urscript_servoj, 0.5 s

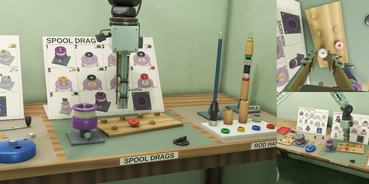R joints 44 55 93 0 31 58, 640 -586 865, 0 -1 -100, -98 20 -1, 34. Torso joints 221. Camera -459 -206 1170, 90 -36 -23, -36 -93 4
servoj([0.7651, 0.9674, 1.6270, -0.0028, 0.5404, 1.0088])
rq_move(206)
set_torso([0.221])

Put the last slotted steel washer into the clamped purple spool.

servoj([0.7514, 0.8567, 1.7722, -0.0010, 0.5162, 1.3751])
rq_move(216)
